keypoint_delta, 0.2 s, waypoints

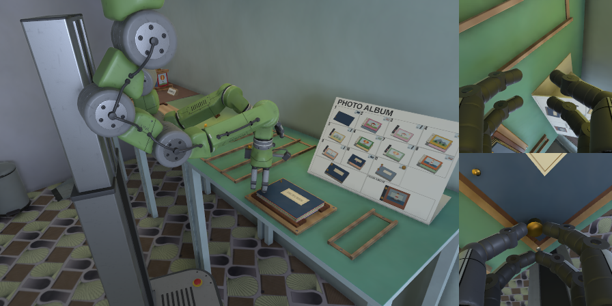R 69 563 848, -8 100 0, -11 0 -99, 14, tips 18 -15 146, 18 15 146, -18 5 142, -18 -7 143. L 155 501 1091, 68 73 6, 72 -68 18, 30, tips 18 23 146, 18 -23 146, -18 -23 146, -18 23 147. Base. Camera 611, -2 46 89, 100 5 0

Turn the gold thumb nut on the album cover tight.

R502499503511501492496501528t500513495i500485494m500494497r500506498 L500500500503497500497503499t500499500i500500500m500500500r500500500 B500500500
